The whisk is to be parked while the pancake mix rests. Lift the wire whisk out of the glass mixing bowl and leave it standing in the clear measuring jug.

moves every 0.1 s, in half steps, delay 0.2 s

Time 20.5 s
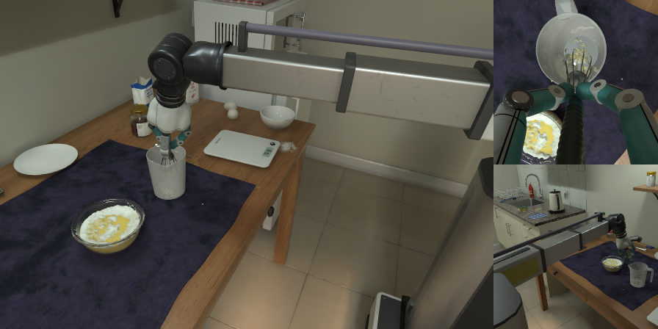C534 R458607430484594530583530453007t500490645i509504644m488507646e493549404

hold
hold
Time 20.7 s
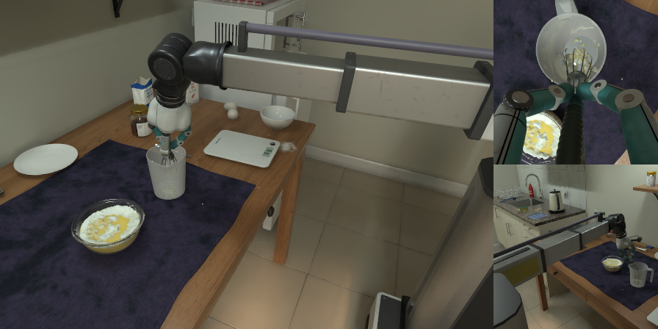C534 R458607430484594530583530453007t500490645i509504644m487507646e493549404

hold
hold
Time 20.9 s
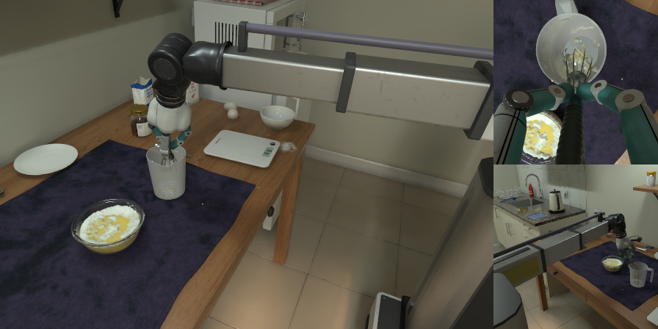C534 R458607430484594530583530453007t500490645i509505644m487507646e493549404

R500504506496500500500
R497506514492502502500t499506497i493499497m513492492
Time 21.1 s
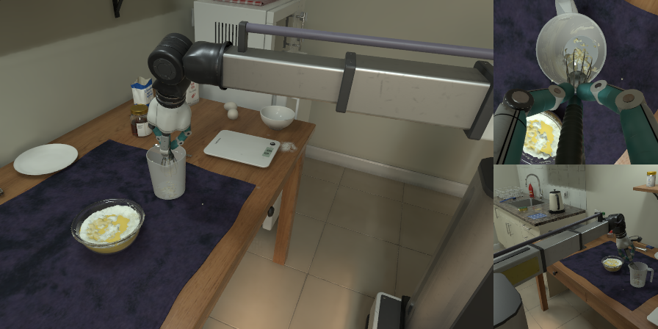C534 R458607430484594531583530454007t500490645i508505644m487506646e493549404

R497506520488502503500
R497504524486502505500
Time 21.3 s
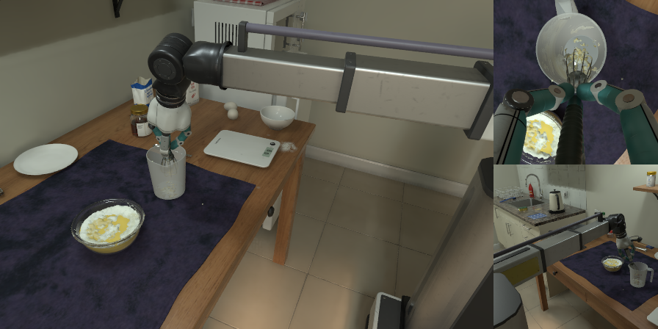C534 R458607431484594530583529453007t500490645i508505644m487506646e493549405

R496504528482502505500
R494504530480504505500
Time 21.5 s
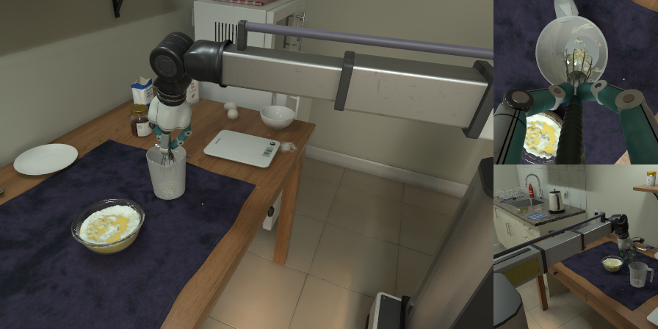C534 R458608433483595526583528451007t500490645i509505644m487506646e493549409

R496504528482504505500
R497502522486502505500
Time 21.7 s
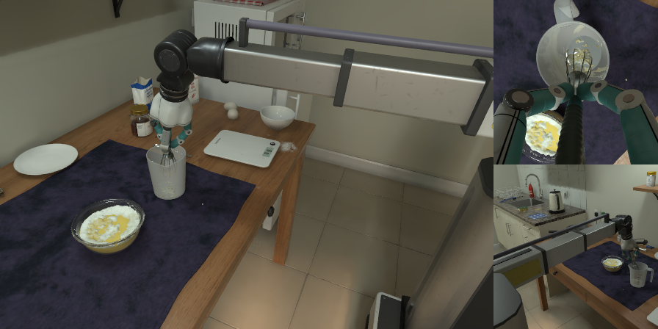C534 R457609435481596519582526449007t500490645i509505644m487506646e493549415

R497500518488502503500t499506497i493500497m514492491
R497500512492500502500
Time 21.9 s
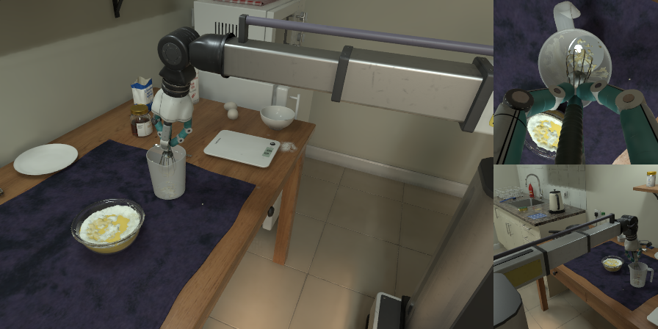C534 R457609438479597513580524446007t500490645i509505644m487506646e493549421

R500500506496500502500
hold
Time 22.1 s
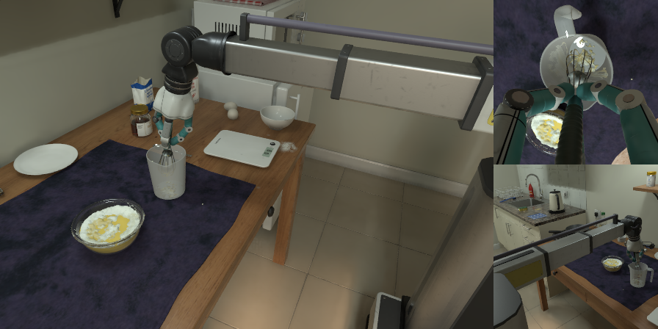C534 R457609440478597509580523444007t500490645i509505644m487506646e493549425

hold
R500506500
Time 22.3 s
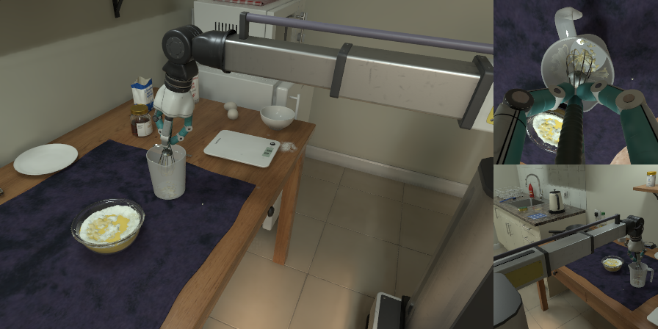C534 R456609441478597507580522444007t500490645i509505644m487507646e493549427

R500520500t499506497i494500498e498520502
R500534500e498534502
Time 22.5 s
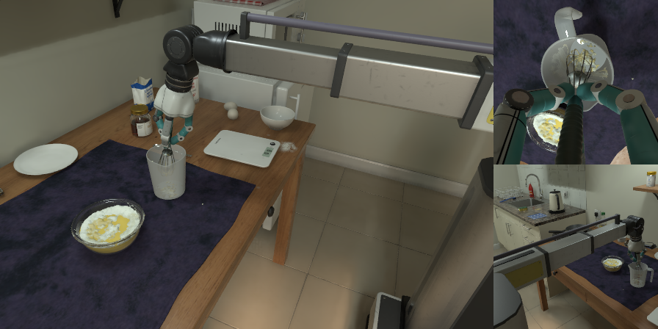C534 R457609441477597507579522444007t500490645i509505644m487507646e494549427

R500542500t499506497m514491491e498542502
R500538500t499506497e498538502
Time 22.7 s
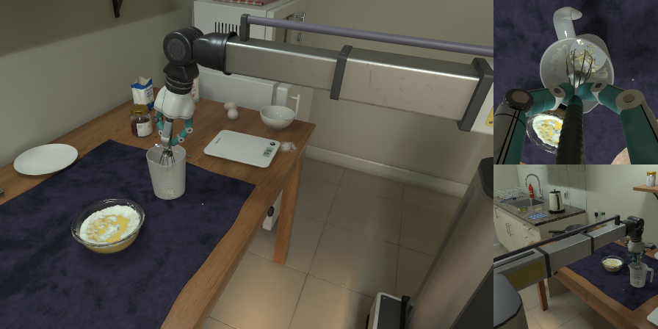C534 R457611441477597507579522444007t500490645i509505644m487507646e494551427

R500522500t499506497e498524502
R500506500t499506497
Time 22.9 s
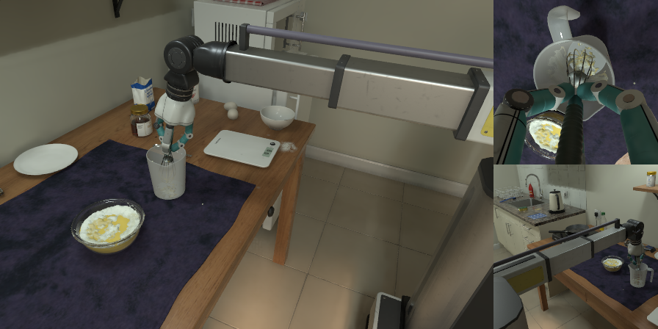C534 R456615441477597507579522444007t500490645i509505645m488507646e494556427

Rt499506497
Rt499506497
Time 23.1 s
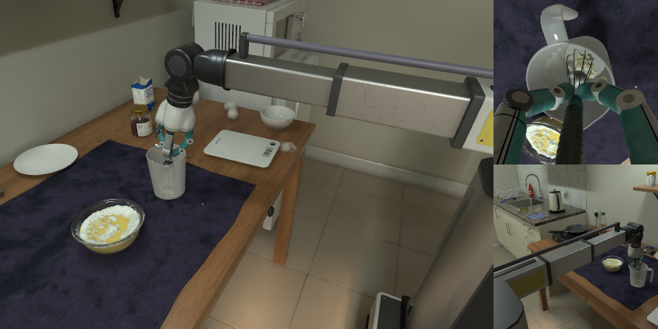C534 R456618441477597507579523444007t500490645i509505645m487506646e494559427

R500500500t499506497
Rt499506497i494501498
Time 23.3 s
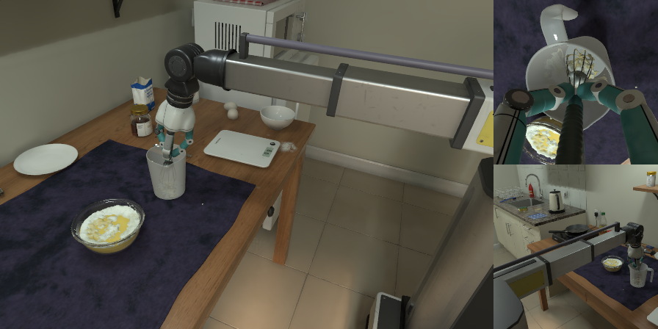C534 R456618441477597507579523444007t500490645i509505645m487506646e494558427

Rt499506497
Rt499503499i497500499m507495496
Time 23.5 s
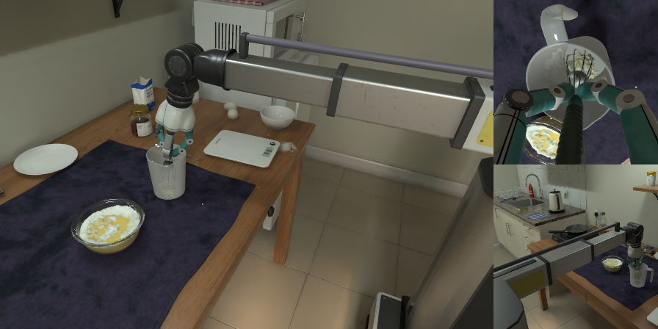C534 R456618441477597507579522444007t500490645i509505645m487506646e494558427

Rt500499500i500499500m501500500
Ri501500500m500501500
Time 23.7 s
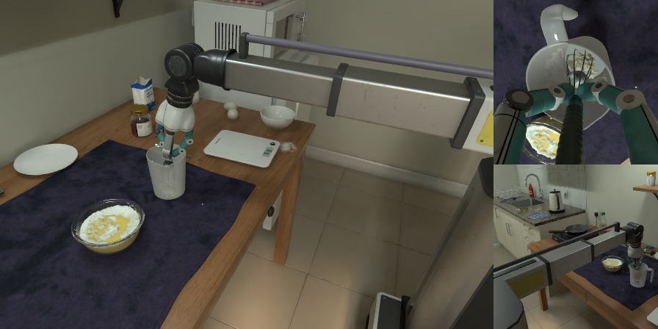C534 R456618441477597507579522444007t500490645i509506645m487506646e494558427

Rm500500499
Rt500499500i501501500m500500499
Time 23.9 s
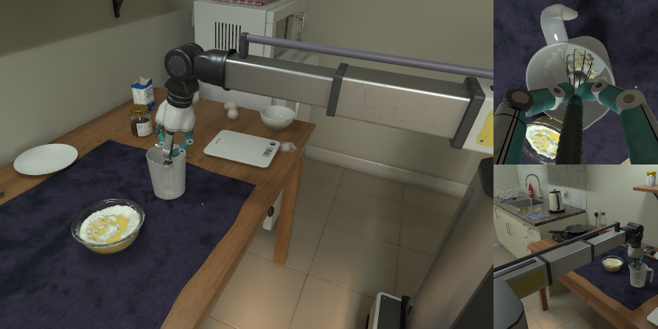C534 R456618441477597507579522444008t500489645i509505645m487507646e494558427

Ri501501500m499500500
Rt500494500i505504500m496502500
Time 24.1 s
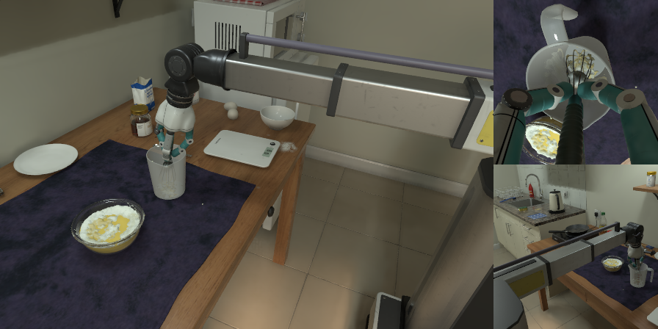C534 R456618441477597507579522444010t500488645i510505645m486508646e494558427

Rt500490501i509506501m492505500
Rt500490501i509506501
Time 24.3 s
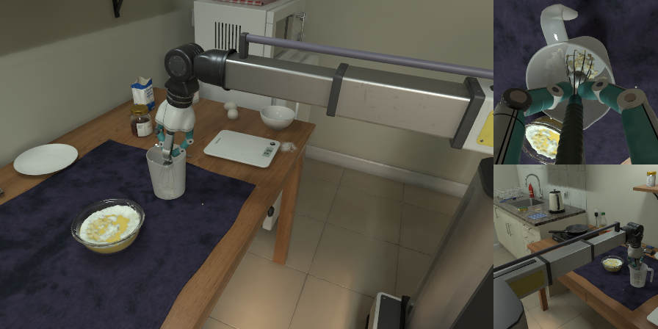C534 R456618441477597507579522444011t500487645i511506645m485508646e494558427

Rt500493501i507504501m496503500
Ri504502501
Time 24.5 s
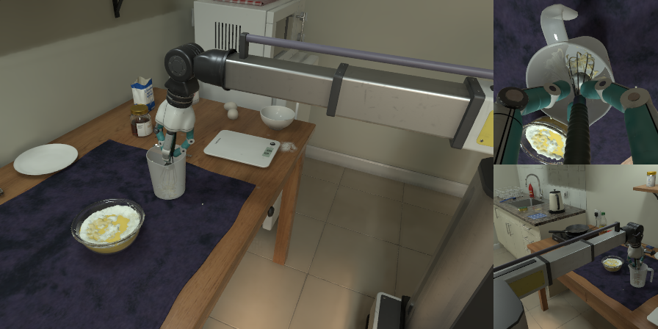C534 R456618441477597507579523444020t500483645i514508645m483509646e494558427

Rt500498500
Ri502501501
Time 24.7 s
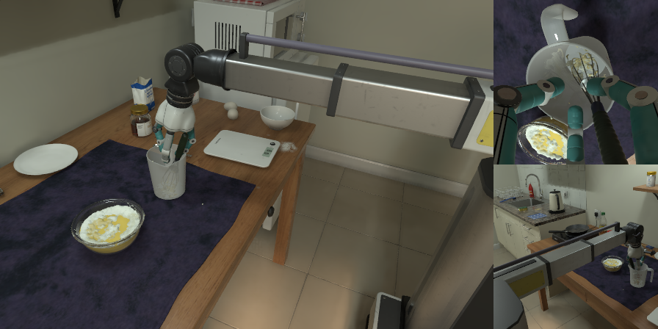C534 R456618441477597507579523444031t500477646i519511646m478512646e494558427

Ri502501501
Ri502501501
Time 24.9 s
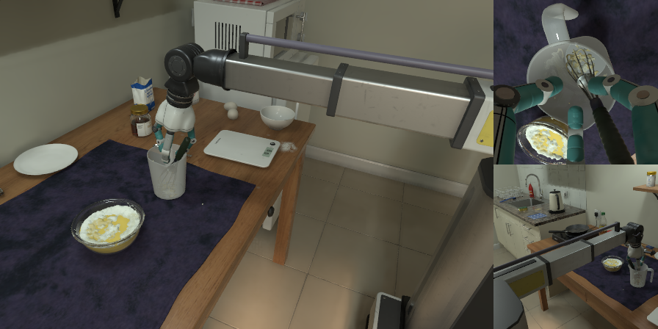C534 R456618441477597507579523444032t500476646i520512646m478512646e494558427

Ri502501501
hold
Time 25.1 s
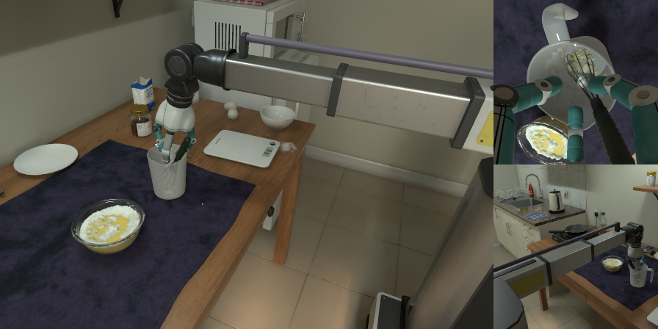C534 R456618441477597507579522444033t500475646i521512646m478512646e494558427

Ri502501500
hold
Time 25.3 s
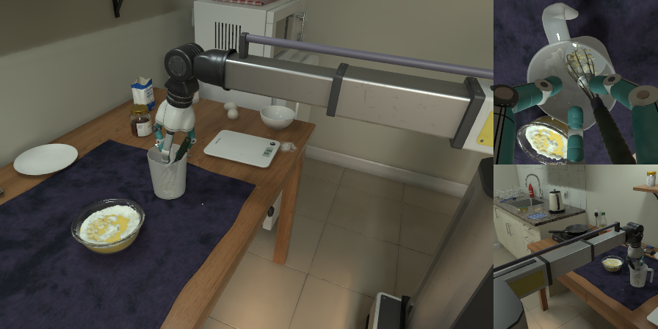C534 R456618441477597507579522444033t500475646i521512647m478512646e494558427

Ri502501500
hold
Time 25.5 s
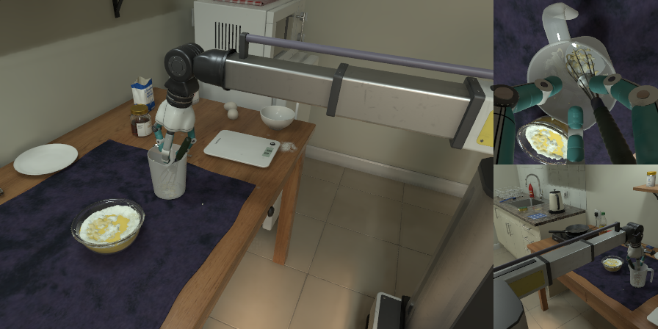C534 R456618441477597507579522444033t500475646i521512647m478512646e494558427

hold
R500498500
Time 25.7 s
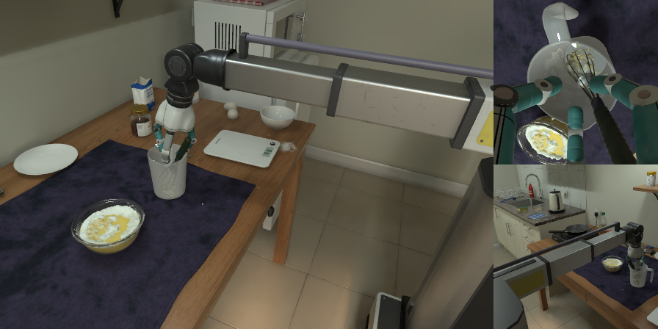C534 R456618441477597507579522444034t500475646i522512646m478512646e493558427

R500488500e498488502
R500470500e500472502
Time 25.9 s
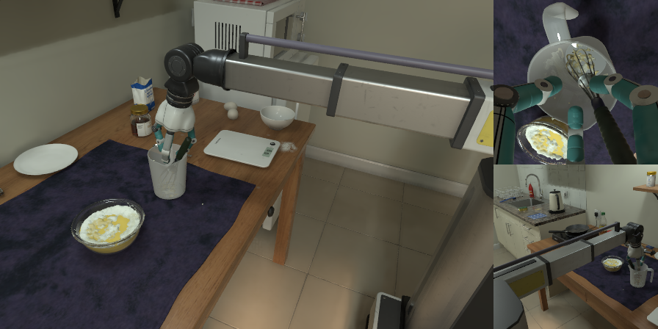C534 R456618441477597507579522444034t500475646i522512646m478512646e493558427

R500454500e500458500
R500448500i499500500e502454500
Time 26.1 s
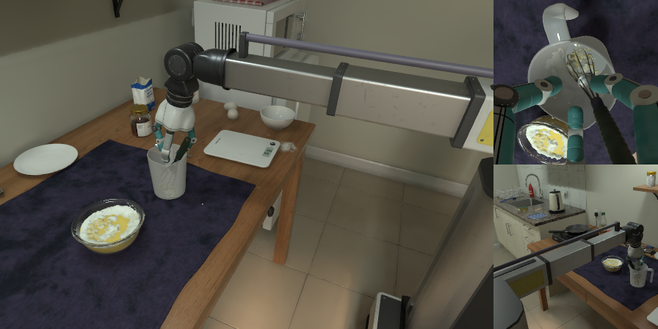C534 R456617441477597507579522444034t500475646i522513647m478512646e493558427

R500450500e500456500
R500460500e498458502
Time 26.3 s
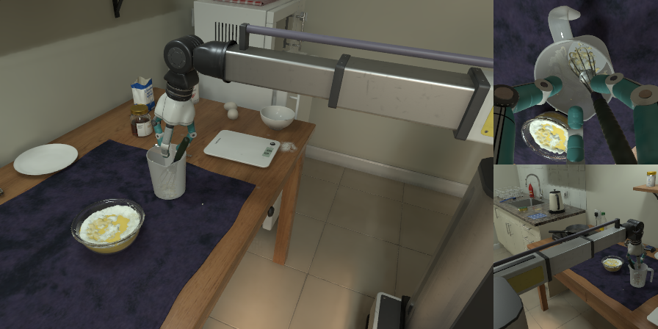C534 R456613441477597507579523444035t500475646i523513647m478512646e494553427

R500476500e496476502
hold
